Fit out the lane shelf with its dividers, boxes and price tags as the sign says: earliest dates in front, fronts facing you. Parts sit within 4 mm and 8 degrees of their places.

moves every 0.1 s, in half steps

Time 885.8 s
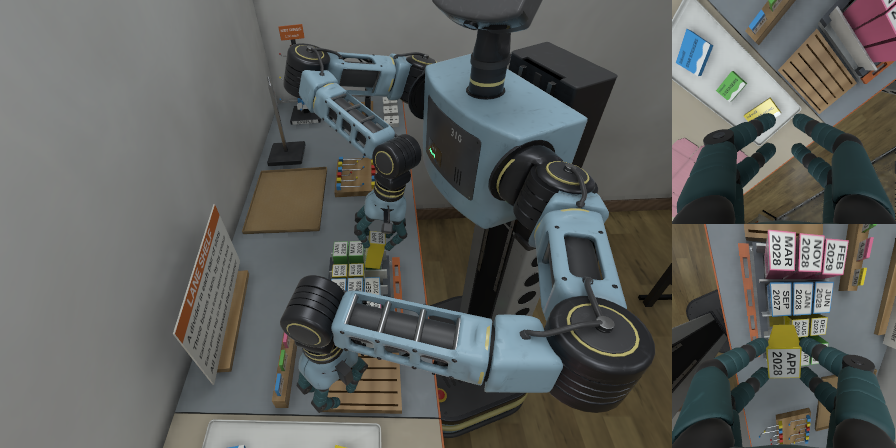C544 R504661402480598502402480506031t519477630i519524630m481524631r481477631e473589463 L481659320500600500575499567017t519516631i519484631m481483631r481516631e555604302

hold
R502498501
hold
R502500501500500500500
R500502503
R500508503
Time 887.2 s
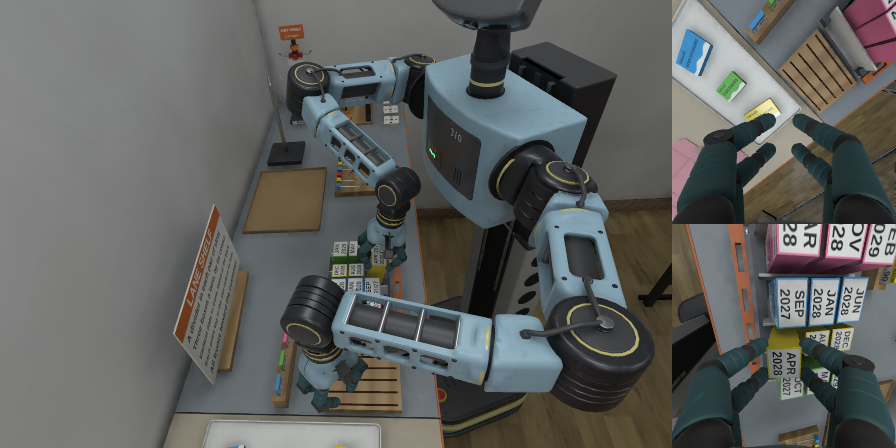C544 R504680402480598503402479506031t519477630i519524630m481524631r481477631e472598457 L481659320500600500575499567017t519516631i519484631m481483631r481516631e555604302

R503554503
R502540501
R502526501
R500518503
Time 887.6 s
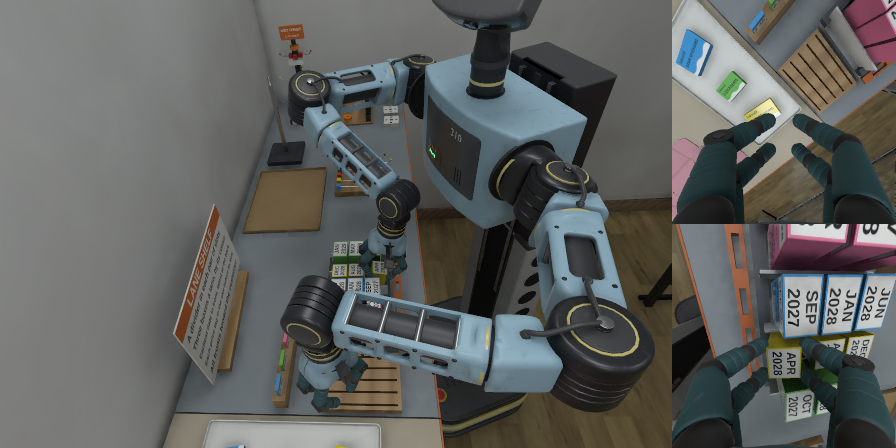C544 R504687401480598502402479506031t519477630i519524630m481524631r481477631e472602455 L481659320500600500575499567017t519516631i519484631m481483631r481516631e555604302

hold
hold
R503500503
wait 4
R500500506
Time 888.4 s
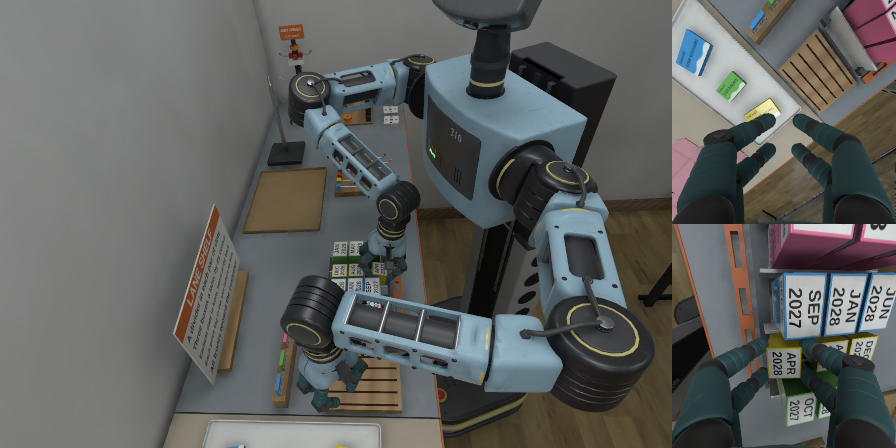C544 R504688401479598502402479506031t519477630i519524630m481524631r481477631e472602455 L481659320500600500575499567017t519516631i519484631m481483631r481516631e555604302

hold
hold
Rt500505499m500488497r500512496
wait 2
Rt500503500i500495499m500494499r500506499
Rt500501500i500501500m500500499r500500501
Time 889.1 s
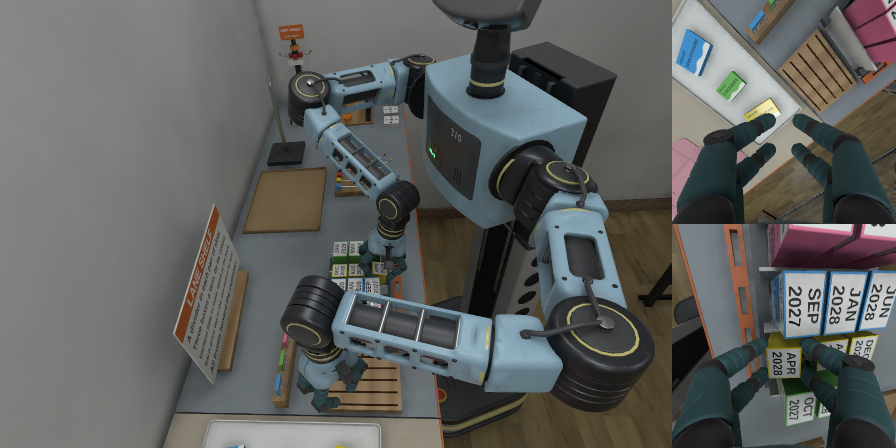C544 R504688402480598502402479506031t519476631i519524630m481524631r481477631e472602456 L481659320500600500575499567017t519516631i519484631m481483631r481516631e555604302

Rt500498500i500502500m500502500r500498500
Rt500496500i500503500m500503500r500497500
hold
Rt500498500m500502500
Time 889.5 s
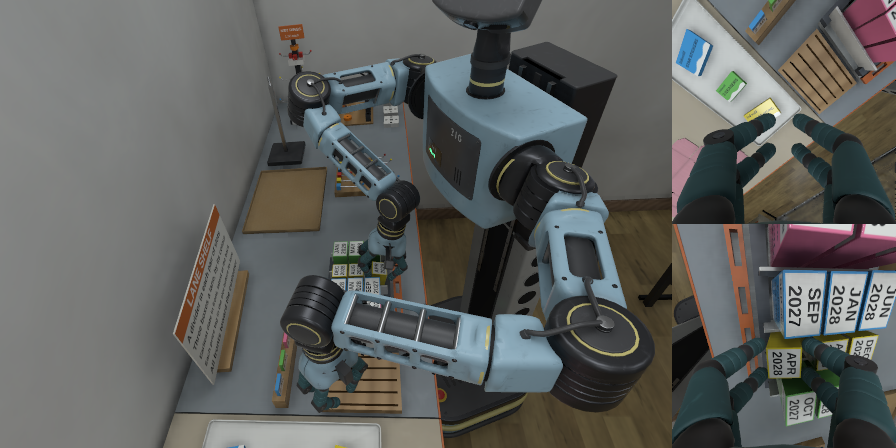C544 R504688402480598502402479506038t519473631i519527631m481527631r481474631e472602456 L481659320500600500575499567017t519516631i519484631m481483631r481516631e555604302

R502498501i500501500r500498500
Rt500499500i500502500m500502500r500498500
R502494501r500498500
R500486503
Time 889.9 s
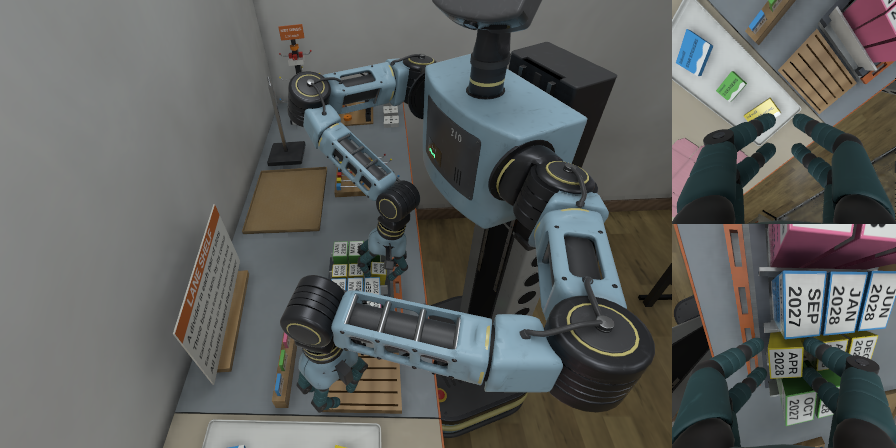C544 R504688402480598502402479506040t519472631i519528631m481528631r481472631e472602455 L481659320500600500575499567017t519516631i519484631m481483631r481516631e555604302

R498466506
R494442510
R480422523500500497500t500495500i500504500m500504500r500495500
R462412541498500493500
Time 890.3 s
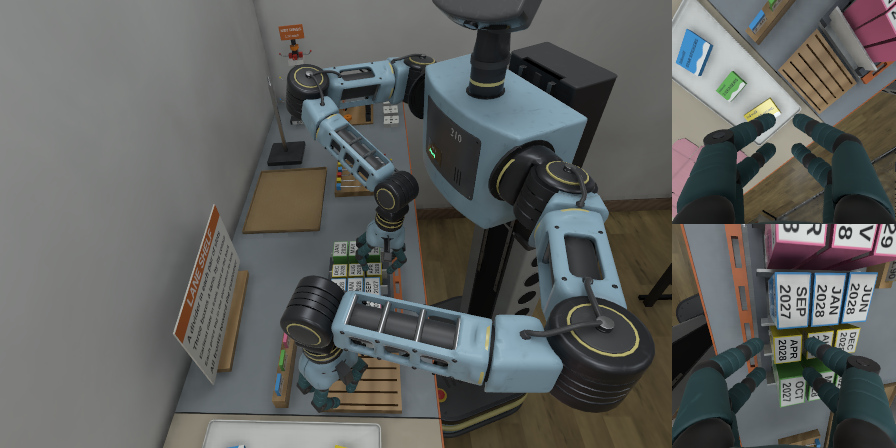C544 R503680403480598502402480506042t519471631i519529631m481529631r481471631e472598459 L481659320500600501575499567017t519516631i519484631m481483631r481516631e555604302

R442412561501500490500r500496500
R428416578500500487500
R419420589499500486500
R413422592499500486500
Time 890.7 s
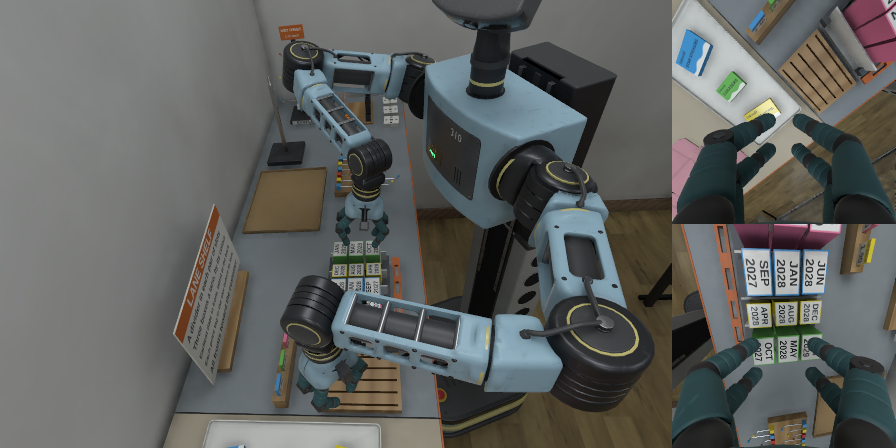C544 R492667413486599501401486506049t519467631i519532631m481532631r481467631e469592480 L481659320500600501575499567017t519516631i519484631m481483631r481516631e555604302

R412424593499500486500
R412424593500500487500e532492638
R412426593500500487500e538496622
R416428589500500487500
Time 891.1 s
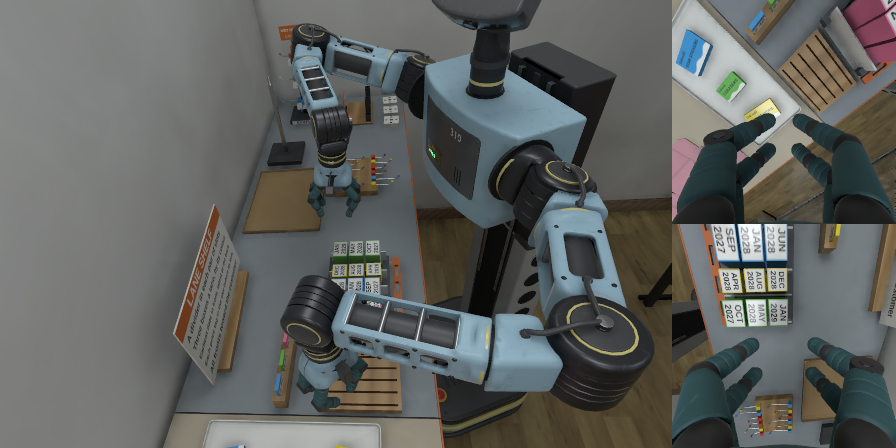C544 R479655427494600500400494506049t519467631i519532631m481532631r481467631e473591503 L481659320500600501575499567017t519516631i519484631m481483631r481516631e555604302

R427436579500500487500
R444450563
R464466543501500493500
R480482523
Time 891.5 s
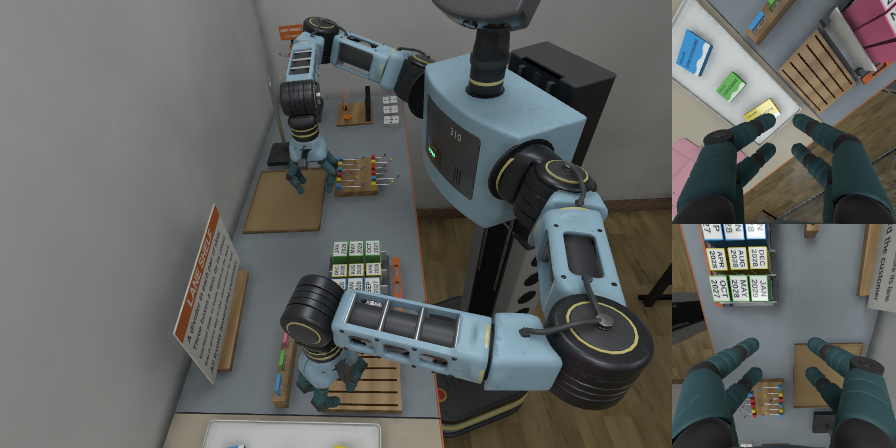C544 R469647437499600500400499506049t519467631i519532631m481532631r481467631e478592514 L481659320500600500575499567017t519516631i519484631m481483631r481516631e555604302

hold
hold
hold
hold
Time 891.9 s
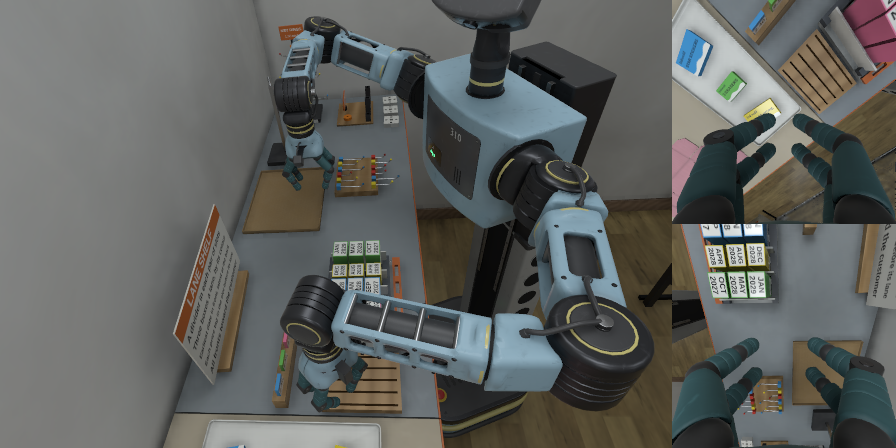C544 R467645439501600500400501506049t519467631i519532631m481532631r481467631e478592515 L481659320500600500575499567017t519516631i519484631m481483631r481516631e555604302

B497501495
B488503482
B475506464
B464509448
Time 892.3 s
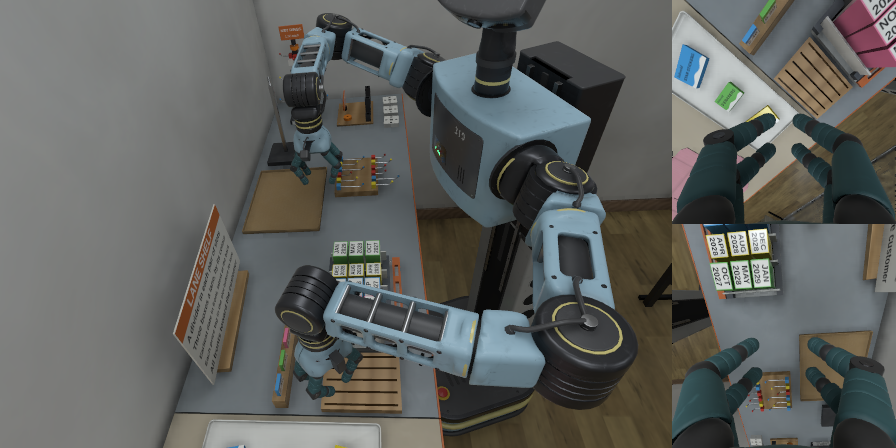C544 R472646444501600500401501511049t519467631i519532631m481532631r481467631e488592520 L479660325501600501578499563017t519516631i519484631m481483631r481516631e554604304

B458511440
B458512439
B463511446
B473508459
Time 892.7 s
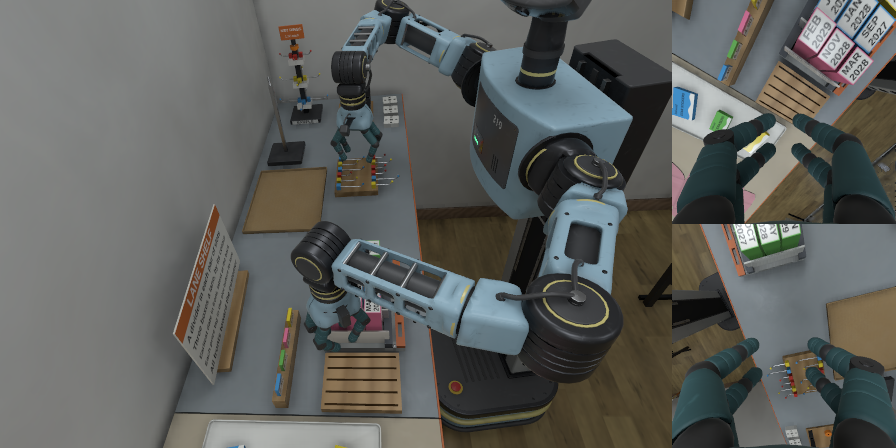C544 R496645462500600500404500528049t519467631i519532631m481532631r481467631e522592533 L482658343500600500587500548017t519516631i519484631m481483631r481516631e550604309

B485504477
hold
hold
hold
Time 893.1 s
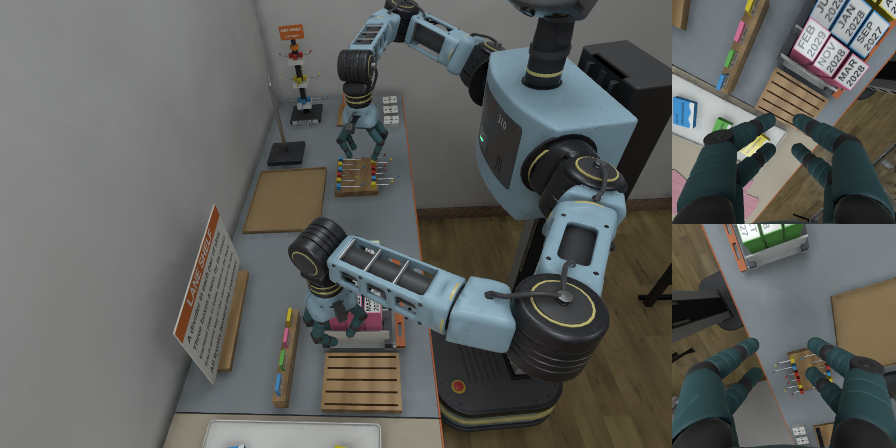C544 R499646465501600500405501532049t519467631i519532631m481532631r481467631e530592535 L481660346501600500589499545017t519516631i519484631m481483631r481516631e549604310

hold
hold
hold
hold
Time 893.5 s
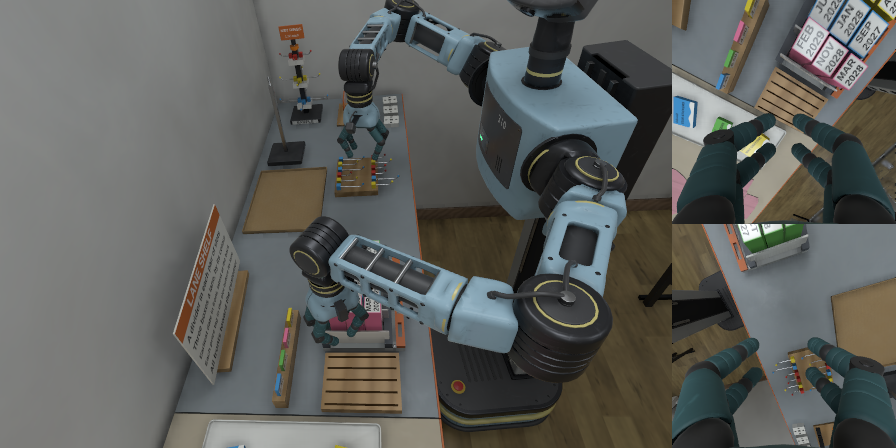C544 R500645465500600500405500532049t519467631i519532631m481532631r481467631e530592535 L482659346500600500589500545017t519516631i519484631m481483631r481516631e549604310

hold
L490508502496504502500
L478518505490510502500
L457536508480520504500
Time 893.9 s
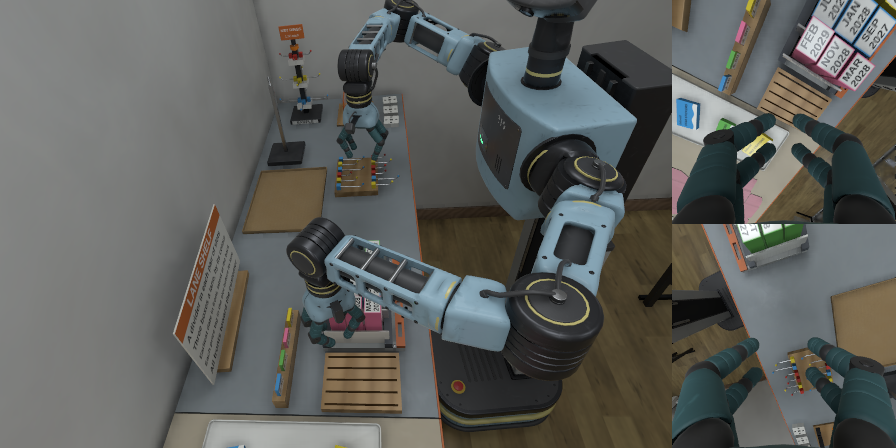C544 R500645465500600500405500532049t519467631i519532631m481532631r481467631e530592535 L480661346500600497591501542017t519516631i519484631m481483631r481516631e548604311

L434554512471528507500
L415570514464536508500
L403582517459540507500
L398586518456542505500
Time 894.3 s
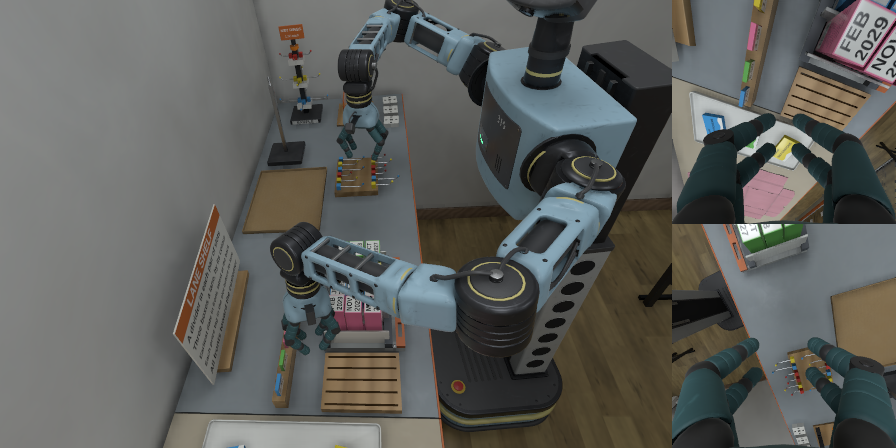C544 R500645465500600500405500532049t519467631i519532631m481532631r481467631e530592535 L468670348496598482596509527017t519516631i519484631m481483631r481516631e536606319

L398586518453542502500
L405584516456540502500
L416578515460536500500
L437562512470528501500
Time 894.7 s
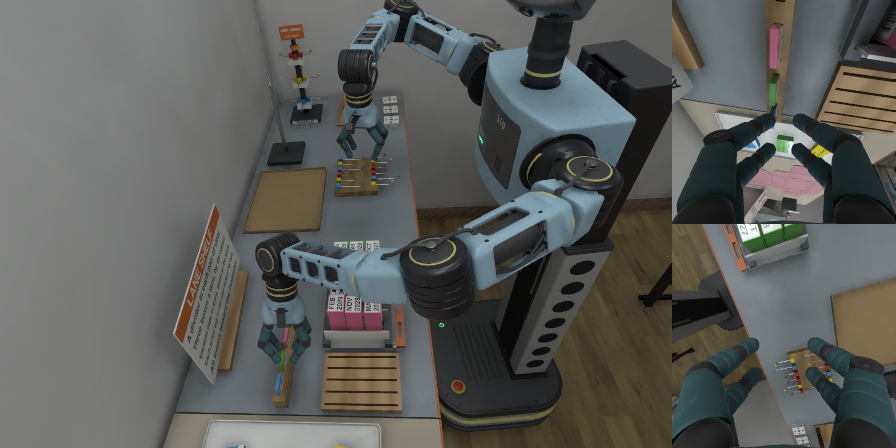C544 R500645465500600500405500532049t519467631i519532631m481532631r481467631e530592535 L451685350490591459599511501017t519516631i519484631m481483631r481516631e523612336

L459544507479518500500
L478526505487510502500
hold
hold
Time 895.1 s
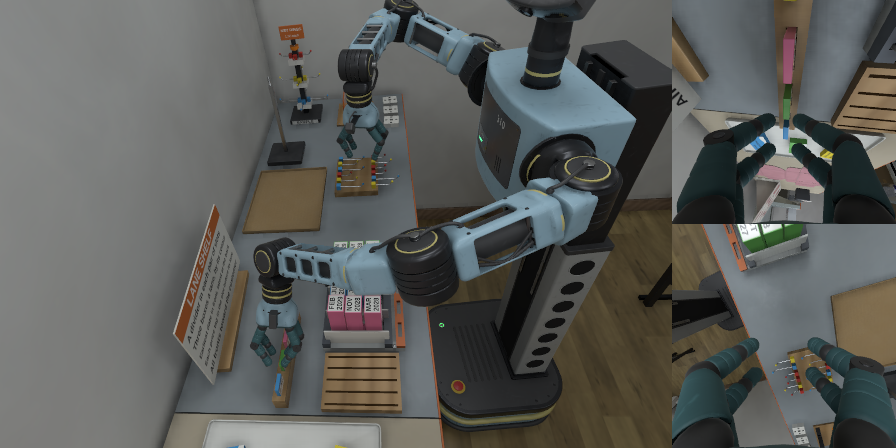C544 R500645465500600500405500532049t519467631i519532631m481532631r481467631e530592535 L447690350487588454599511494017t519516631i519484631m481483631r481516631e519616344

hold
hold
L504506498
L503514497
L504526495
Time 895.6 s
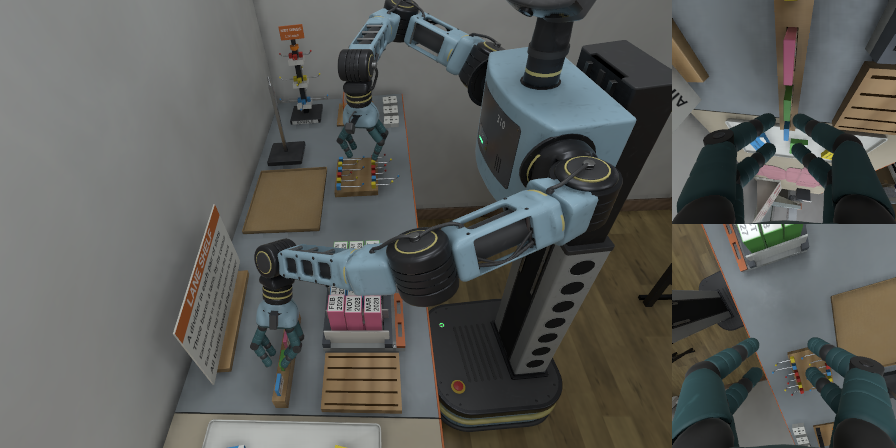C544 R500645465500600500405500532049t519467631i519532631m481532631r481467631e530592535 L447691350487587453599512494017t519516631i519484631m481483631r481516631e519616344

L505532497t500495500i500505500m500504500r500496500
L505530497502500501500
L504524498t500495500i500505500m500504500
Lt500495500i500505500m500504500r500496500
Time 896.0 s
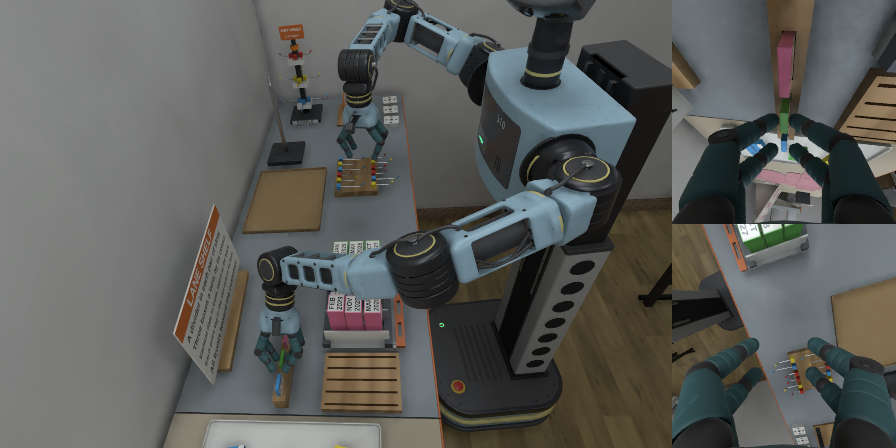C544 R500645465500600500405500532049t519467631i519532631m481532631r481467631e530592535 L447696350487588454599512494008t519512631i519488631m481486631r481513631e519619345

Lt500495500i500505500m500504500r500496500
Lt500500499i500501500m500504500
Lt500501499i500500499m500504500r500496500
Li500500499m500504500r500496500
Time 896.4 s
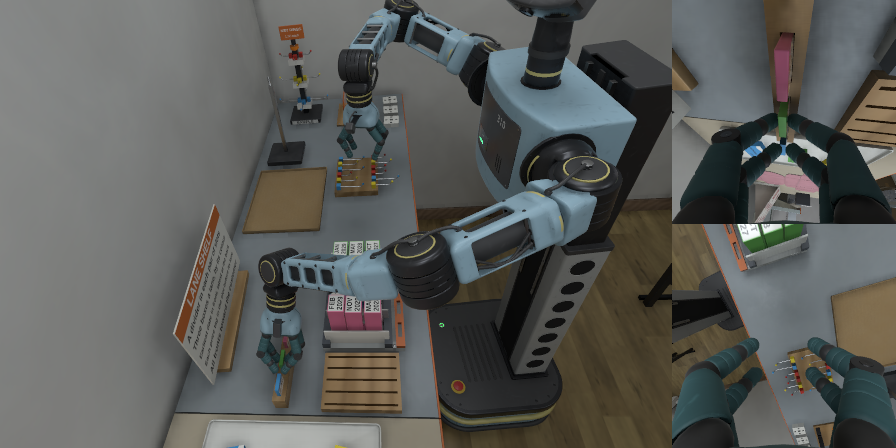C544 R500645465500600500405500532049t519467631i519532631m481532631r481467631e530592535 L447697350486588454599512494006t518511631i519488632m481491631r481509631e519619345

Lm500504500r500496500
Lt500501500m500504500r500496500
Lt500492497i500515494m500513494r500488494
Lt500482491i500528484m500526483r500475483
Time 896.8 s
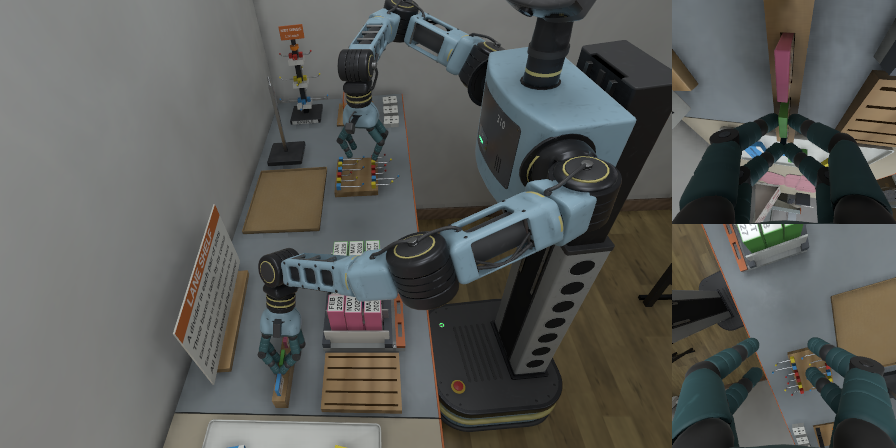C544 R500645465500600500405500532049t519467631i519532631m481532631r481467631e530592535 L447697350486588454599512494007t518511631i519488631m481493631r481507631e519619345

Lt500476486i500536475m500534473r500466474
Li500534476m500533474
hold
Lm500532475
L503492500
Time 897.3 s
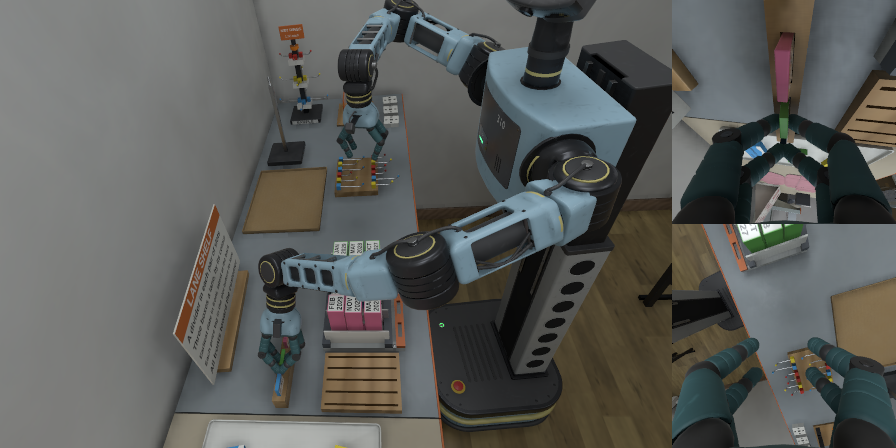C544 R500645465500600500405500532049t519467631i519532631m481532631r481467631e530592535 L447697350486588454599512494001t518509629i519491630m481495630r481505630e519619345

L503482500
L509462505
L518444513
L536426528499498502500
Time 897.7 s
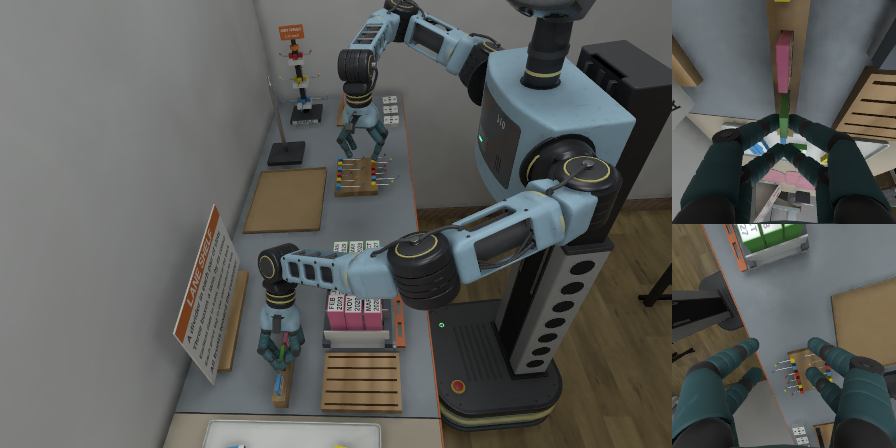C544 R500645465501600500405501532049t519467631i519532631m481532631r481467631e530592535 L448692350486588454599513494001t518509629i519491630m481495630r481505630e520617343

L554412544497498503500
L573408560496498505500
L585408570496500505500
L592412577496500505500
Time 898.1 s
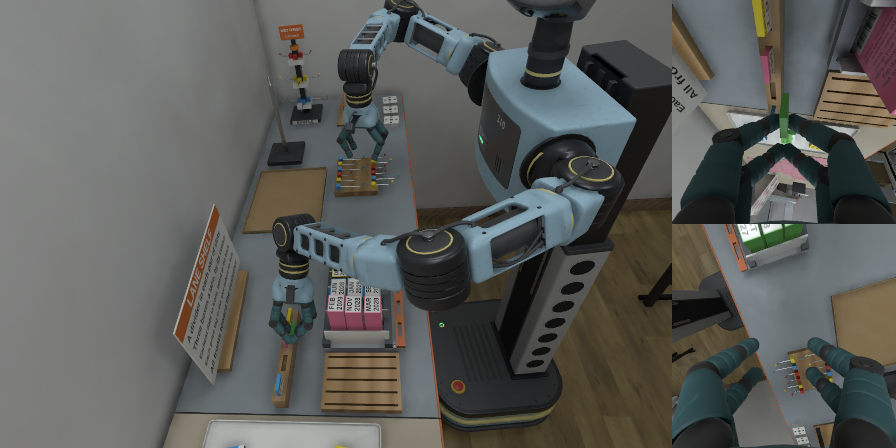C544 R500645465501600500405501532049t519467631i519532631m481532631r481467631e530592535 L457679359484587453599515494001t518509629i519491630m481495630r481505630e522608337

L595418579496500505500e507450495
L600432580496498505500
L604450584496498505500
L610472589496498505500
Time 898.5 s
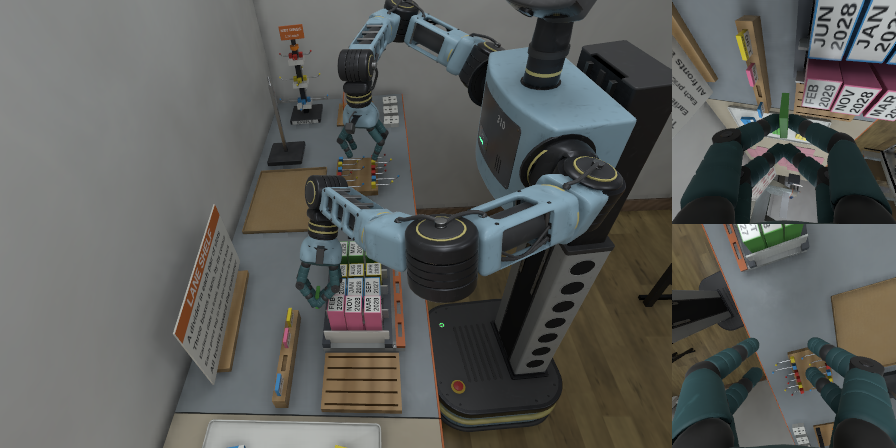C544 R500645465501600500405501532049t519467631i519532631m481532631r481467631e530592535 L472667372481585451598518494001t518509629i519491630m481495630r481505630e523601336

L612488593495498506500e481482544
L615502596495498506500e477466564
L615510596495498506500e474460583
L617514595495498506500e475460594
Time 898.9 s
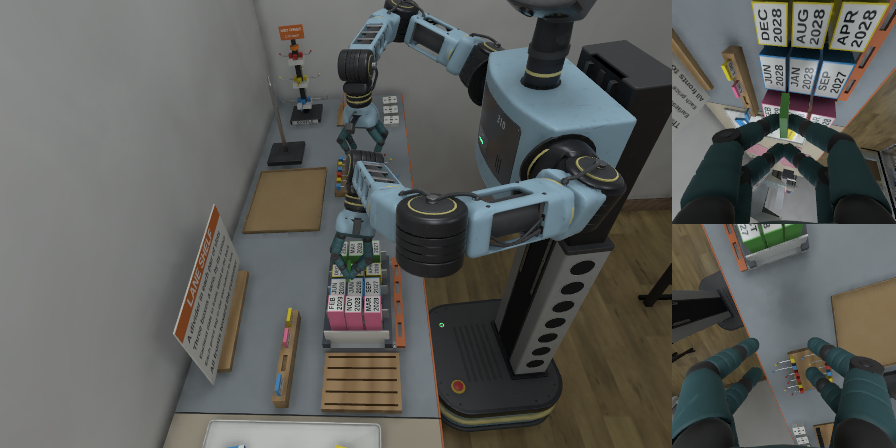C544 R500645465501600500405501532049t519467631i519532631m481532631r481467631e530592535 L489666386477583449597522493001t518509629i519491630m481495630r481505630e520597344

L615518593496500505500e477470604
L612532588496500505500e477494610
L604548584496500505500e479518611
L595570576497498503500
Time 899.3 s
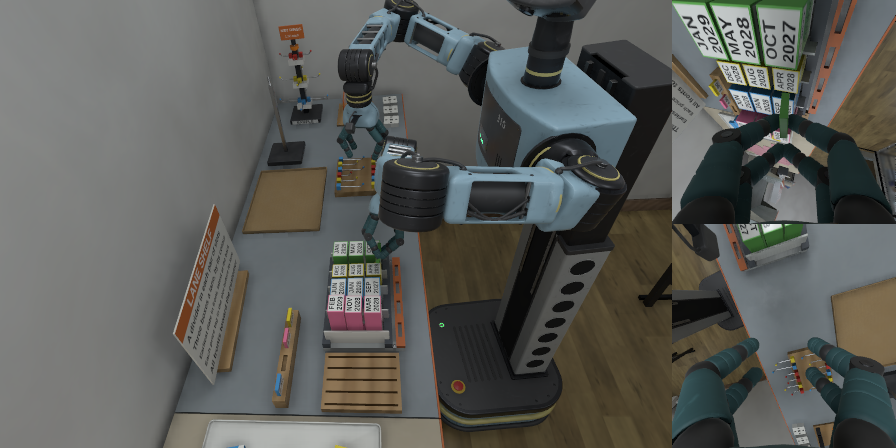C544 R500645465501600500405501532049t519467631i519532631m481532631r481467631e530592535 L506670401474580446596526492001t518509629i519491630m481495630r481505630e516594361

L583586569497498503500
L562594553
L543596539500500503500
L520588523
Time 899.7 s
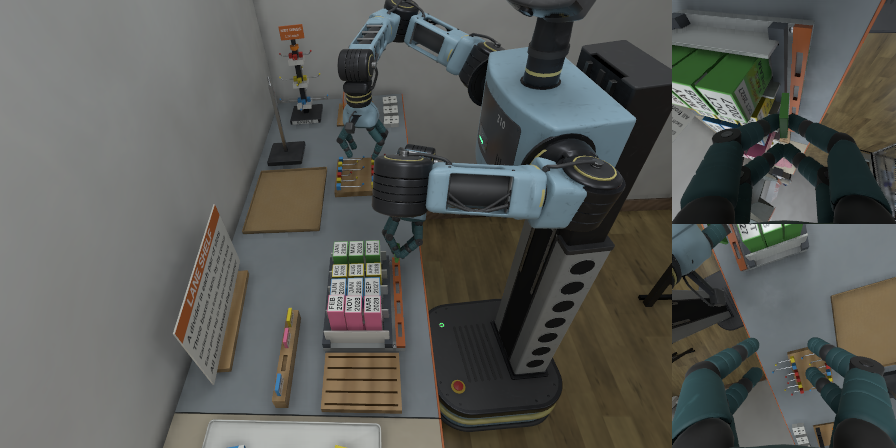C544 R500645465500600500405500532049t519467631i519532631m481532631r481467631e530592535 L517684411474579444596527493001t518509629i519491630m481495630r481505630e515604376

L504574511
L495552503
L494532500
L498518499
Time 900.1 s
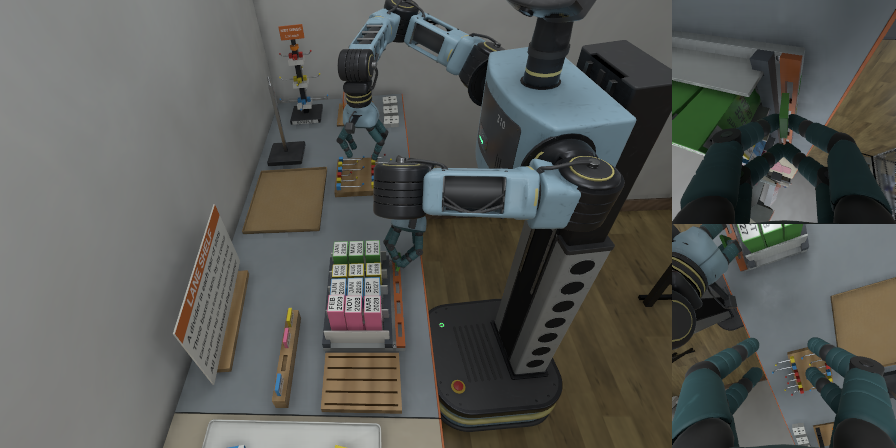C544 R500645465500600500405500532049t519467631i519532631m481532631r481467631e530592535 L517694412473579445596528493001t518509629i519491630m481495630r481505630e515610380

hold
L501502498
hold
hold
L500502497500500497500
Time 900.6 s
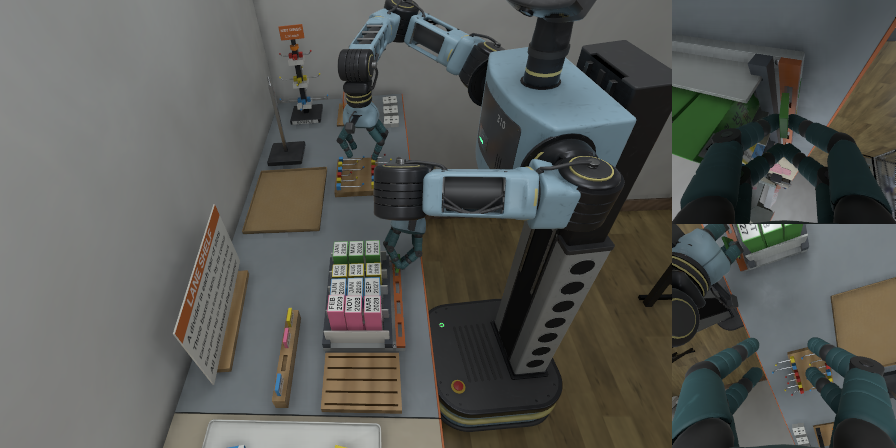C544 R500645465500600500405500532049t519467631i519532631m481532631r481467631e530592535 L517695412473579445596528493001t518509629i519491630m481495630r481505630e515610380

L500504497498500496500
L500508494497500495500
L501510496497498495500
L501510498
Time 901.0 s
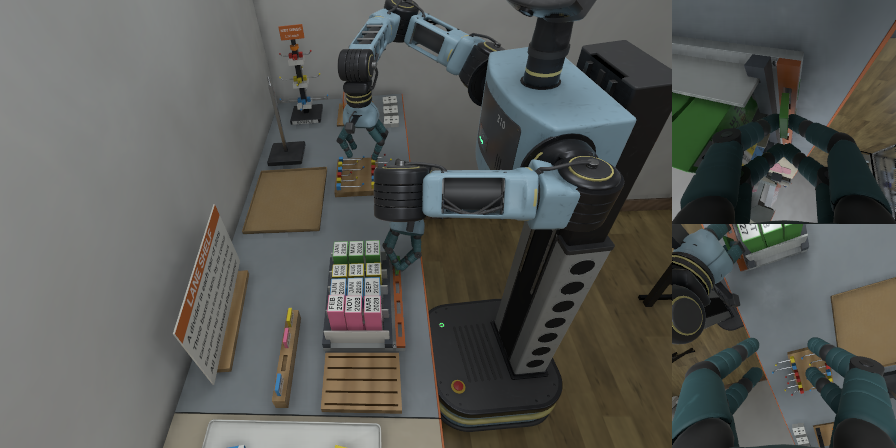C544 R500645465500600500405500532049t519467631i519532631m481532631r481467631e530592535 L516697412476579444597525493001t518509629i519491630m481495630r481505630e515611380

L502508501
L502506504501500498500
L502506504
L502506501505502504500
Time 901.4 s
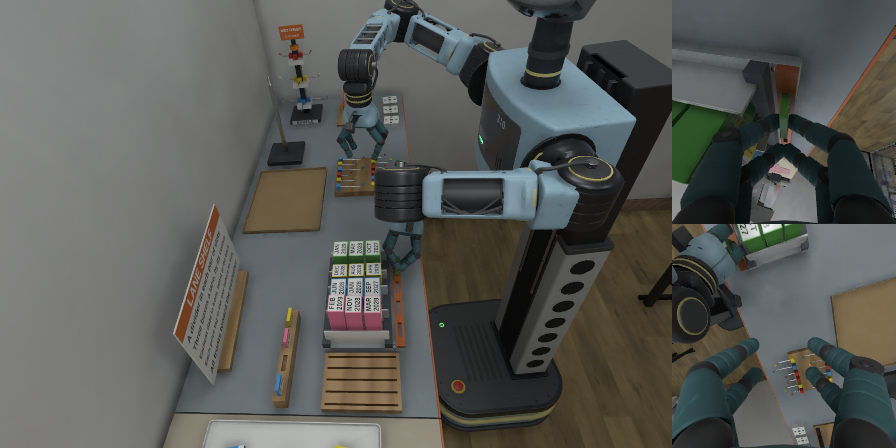C544 R500645465500600500405500532049t519467631i519532631m481532631r481467631e530592535 L516698412477579444597524493001t518509629i519491630m481495630r481505630e515612381

L501508498509502508500
L501508496514504512500
L501508493515504513500
L501506493
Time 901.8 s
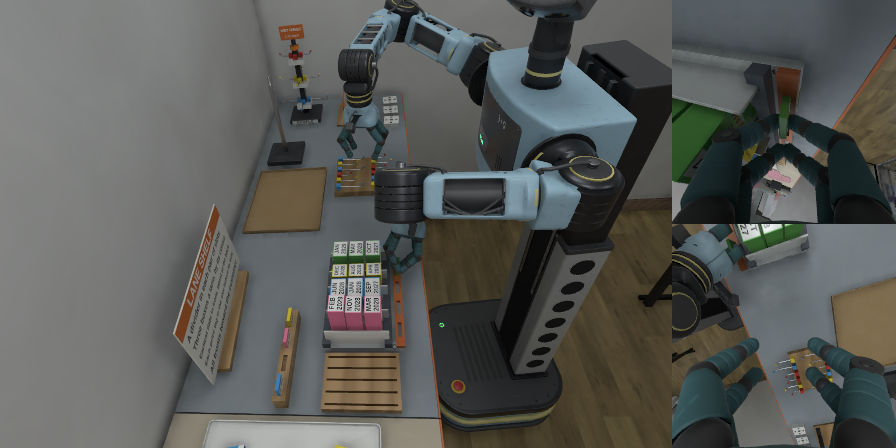C544 R500645465500600500405500532049t519467631i519532631m481532631r481467631e530592535 L516699412471581450595530493001t518509629i519491630m481495630r481505630e515612380

hold
L500502497503500503500
hold
hold
hold
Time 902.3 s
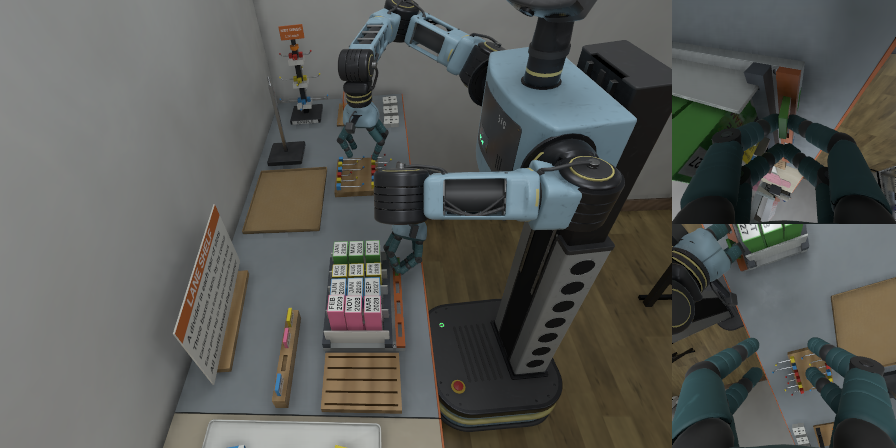C544 R500645465500600500405500532049t519467631i519532631m481532631r481467631e530592535 L516699412469582451595531493001t518509629i519491630m481495630r481505630e515611378

L500506497503500505500
L500510494506502508500
L500514494
L498516496505500504500t501479488i500535475
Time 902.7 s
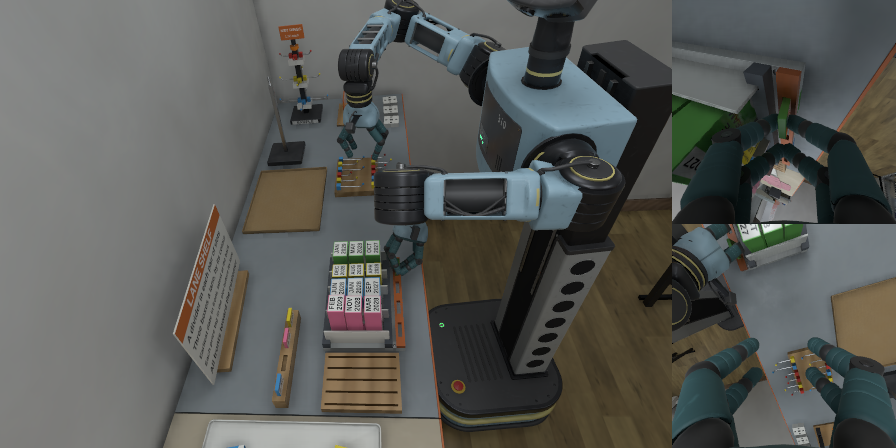C544 R500645465500600500405500532049t519467631i519532631m481532631r481467631e530592535 L516700412467582453594534493001t518508629i519491630m481495630r481505630e514611378

hold
L498512499
hold
L498510499
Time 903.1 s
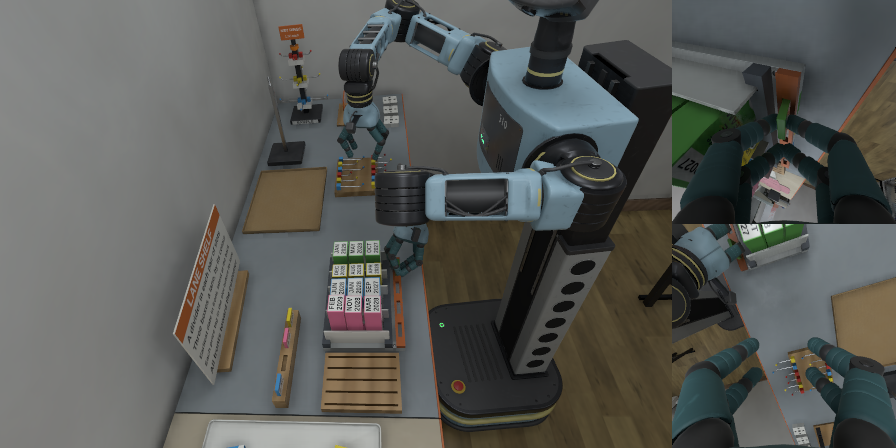C544 R500645465500600500405500532049t519467631i519532631m481532631r481467631e530592535 L516701411466582455593535494001t518508629i519491630m481495630r481505630e514612378

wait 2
L498508499
L498504499t500484492i500528483m500526483r500475483
L498502499t500494498i500510496m500509496r500491496
L498500499t500501500i500499500m500499500r500501500
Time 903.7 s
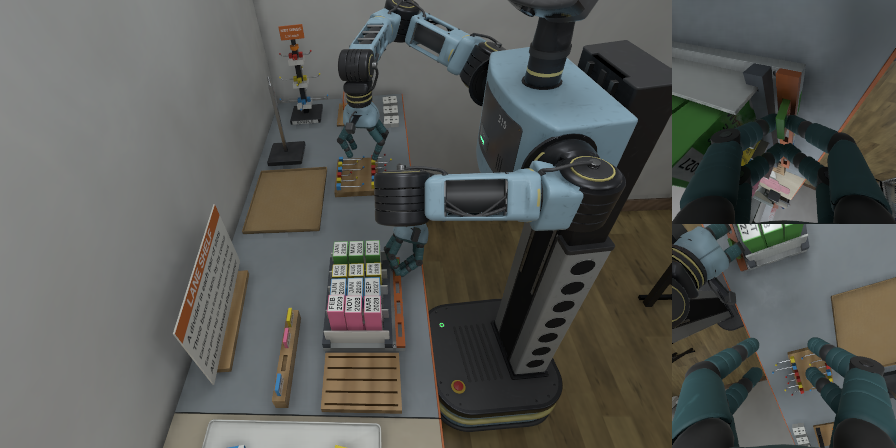C544 R500645465500600500405500532049t519467631i519532631m481532631r481467631e530592535 L516701411466583455594535494003t518508629i519489631m481495630r481506630e514611377

Lt500503500i500497500m500497500r500503500
L500496497
L503486497
L507470498
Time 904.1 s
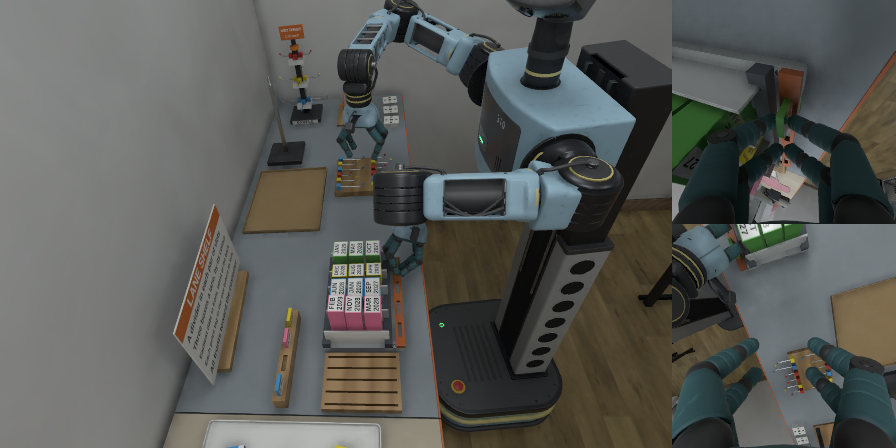C544 R500645465501600500405501532049t519467631i519532631m481532631r481467631e530592535 L516700411467582454594535494008t518511629i519487631m481492630r481508630e514611377

L511448496
L511426496t500503501i500498500m500493500r500507500
L501406490i500497500m500492501r500508501
L483396483500500497500t501504502
